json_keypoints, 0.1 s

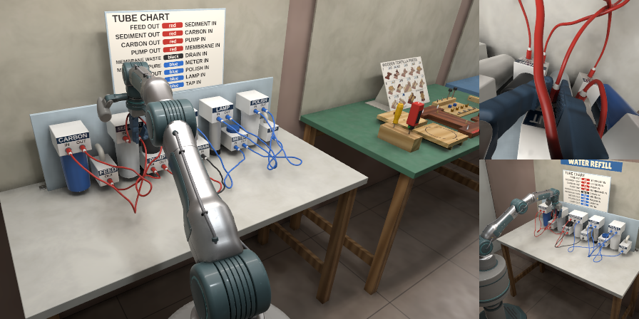R 800 64 203, 15 4 -99, -23 97 0, 12. Base. Camera -420 190 796, 80 -35 -49, -37 -93 6
{"arm": {"points": [781.7, 59.1, 321.4, 803.6, 48.1, 202.8, 796.3, 79.4, 202.9]}, "base": [0.0, 0.0, 0.000]}

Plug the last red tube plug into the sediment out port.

{"arm": {"points": [783.2, 58.8, 321.0, 805.2, 54.0, 202.8, 800.6, 73.5, 202.8]}, "base": [0.4, 0.1, 0.000]}
